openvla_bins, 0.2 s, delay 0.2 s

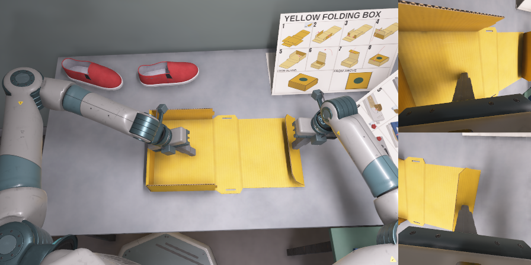R 323 41 1074, -15 37 92, 99 4 14, 0. L -26 68 1121, 49 32 81, 87 -20 -45, 0. Base. Camera 1080, -3 -38 -93

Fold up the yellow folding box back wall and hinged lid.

128 128 128 128 128 128 1 128 128 128 128 128 128 1 128 128 128
